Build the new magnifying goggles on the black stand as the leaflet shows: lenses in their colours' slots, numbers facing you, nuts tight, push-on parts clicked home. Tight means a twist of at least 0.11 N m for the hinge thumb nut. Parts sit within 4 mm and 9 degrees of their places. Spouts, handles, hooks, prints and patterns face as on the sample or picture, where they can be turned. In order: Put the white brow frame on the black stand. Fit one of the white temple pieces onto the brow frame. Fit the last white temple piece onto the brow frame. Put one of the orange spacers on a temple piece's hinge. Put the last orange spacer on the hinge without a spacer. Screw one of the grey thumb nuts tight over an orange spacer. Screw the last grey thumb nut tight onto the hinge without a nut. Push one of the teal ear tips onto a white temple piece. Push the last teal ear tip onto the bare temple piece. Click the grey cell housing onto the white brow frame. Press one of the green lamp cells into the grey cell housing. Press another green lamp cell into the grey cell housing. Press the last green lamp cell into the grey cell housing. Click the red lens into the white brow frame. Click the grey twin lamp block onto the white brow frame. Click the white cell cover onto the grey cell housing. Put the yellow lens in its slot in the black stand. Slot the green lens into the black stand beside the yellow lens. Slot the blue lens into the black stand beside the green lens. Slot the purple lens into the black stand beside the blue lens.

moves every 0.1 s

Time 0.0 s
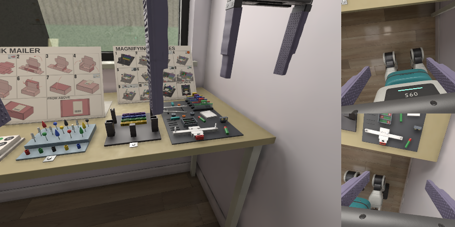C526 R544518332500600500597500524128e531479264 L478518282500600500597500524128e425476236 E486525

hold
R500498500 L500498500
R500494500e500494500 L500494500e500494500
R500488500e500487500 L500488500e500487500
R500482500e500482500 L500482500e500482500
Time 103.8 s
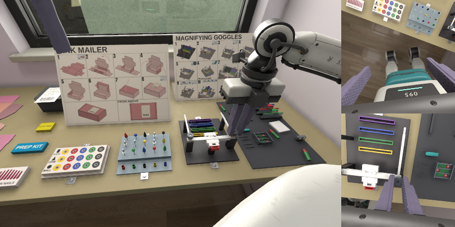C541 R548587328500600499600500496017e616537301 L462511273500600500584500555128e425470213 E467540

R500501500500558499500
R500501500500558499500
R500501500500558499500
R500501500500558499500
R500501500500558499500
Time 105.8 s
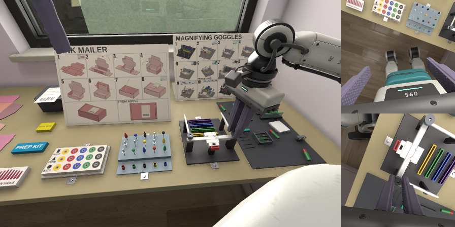C541 R548588328500600500462500593017e616536301 L461511273500600500584500555128e425470213 E467540

R500501500500534499500
hold
hold
hold
R501500500500500500500
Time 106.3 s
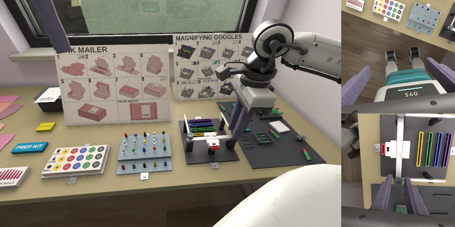C541 R548588328500600499502500600027e616536301 L461511273500600500584500555128e425470213 E467540

R501499500500496500500
R500500500500476500500
R499500500500454500500
R500500500500444500500
R500500500500442500500
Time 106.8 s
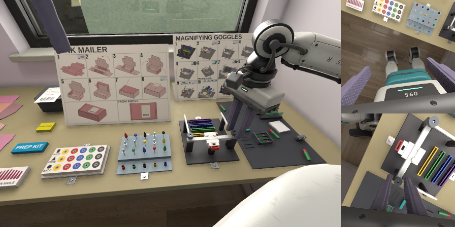C541 R548588328501600500447501585027e616536301 L462511273500600500584500555128e425470213 E467540

R500500500500442500500
R500500500499442501500
R500500500499442501500
R500499500500442500500
R500499500500442500500
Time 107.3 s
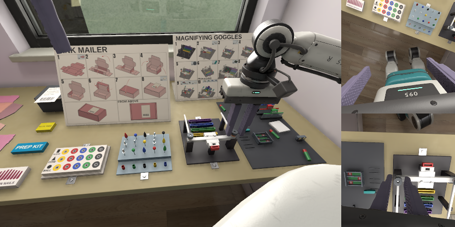C541 R548588328500600499400500503027e616536301 L462511273500600500584500555128e425470213 E467540

R500500500500442501500
R500501500500442501500e501501500
R500500500500443500500
R500500500500442500500
R501500500499442500500
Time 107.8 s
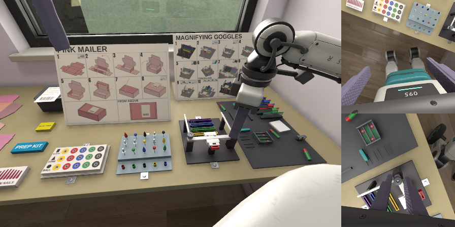C541 R548587328501600500462500408027e616536301 L461511273500600500584500555128e426470213 E467540

R500500500499442500500
R500500500500442501500
R500500500500442501500
R500500500500442500500
R500500500499442500500
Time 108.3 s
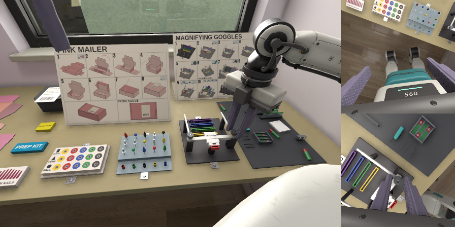C541 R548587328500600500565500424027e616536301 L462511273500600500584500555128e426470213 E467540

R500500500499442500500
R500500500500442500500
R500500500500442500500
R500500500500443500500
R500500500500443501500
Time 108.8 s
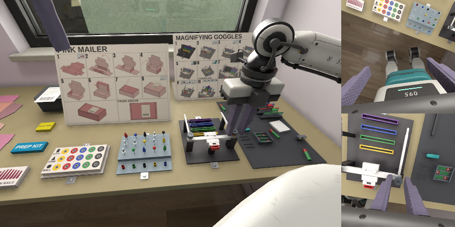C541 R548587328501600499599499512027e616536301 L462511273500600500584500555128e426470213 E467540

R500500500500442501500
R500500500500446500473
R500500500500466500500
R500500500500488500500
hold
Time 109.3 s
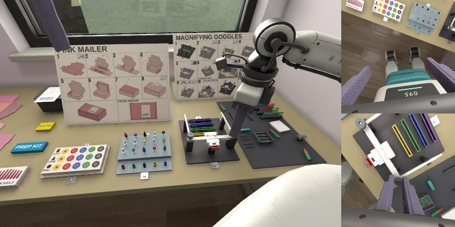C541 R548587328500600500557500582018e616536301 L461511273500600500584500555128e426470213 E467540

hold
hold
R500500500500524500500
R500500500500549499500
R500500500500557499500
R500501500500558500500
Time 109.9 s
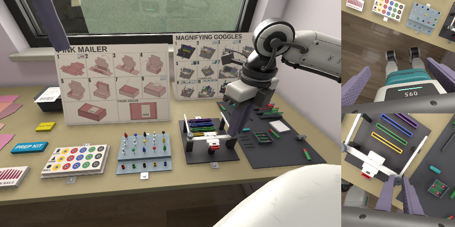C541 R548587328500600500592500538018e616536301 L461511273500600500584500555128e425470213 E467540

R500501500500558500500
R500501500500558499500
R500500500500558499500
R500501500500558499500
R500501500500558499500
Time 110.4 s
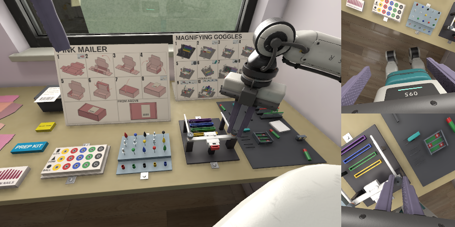C541 R548587328500600500576500435018e616535301 L462511273500600500584500555128e426470213 E467540

R500501500500558499500
R500501500500558499500
R500501500500558500500
R500501500500558500500
R500500500499558499500
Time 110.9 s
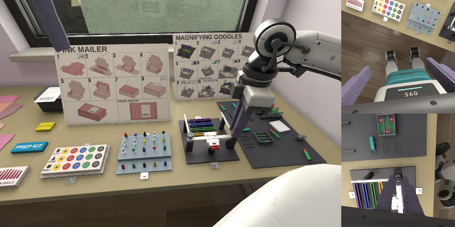C541 R549587328500600500477500403018e617535300 L461511273500600500584500555128e426470213 E467540

R500500500499558499500
R500501500500558499500
R500501500500558499500
R500501500500558499500
R500501500500558499500
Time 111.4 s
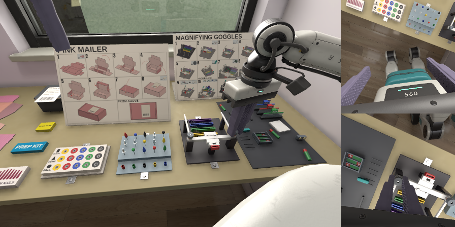C541 R548587328500600499403500476018e616535301 L462511273500600500584500555128e426470213 E467540

R500501500500558499500
R500500500500558499500
R500500500500558499500
R500501500500558499500
R500501500500558499500
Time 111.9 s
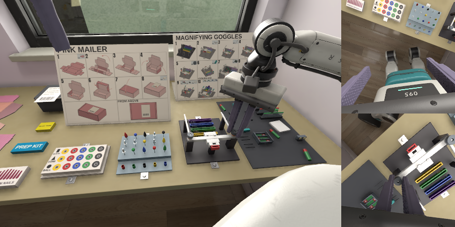C541 R548587328500600499435501576018e616535301 L461511273500600500584500555128e426470213 E467540

R500500500500558499500
R500500500500554499510
R500501500500534499500
hold
hold
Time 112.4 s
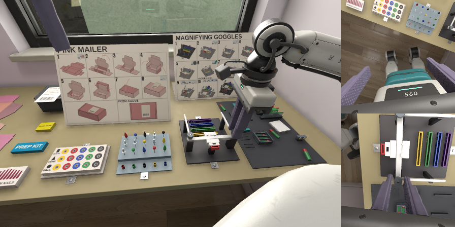C541 R548587328500600500503500600025e616535301 L462511273500600500584500555128e426470213 E467540

R501500500500496500500
R501499500500476500500
R500500499500454500500
R500500500500444500500
R500500500500442500500
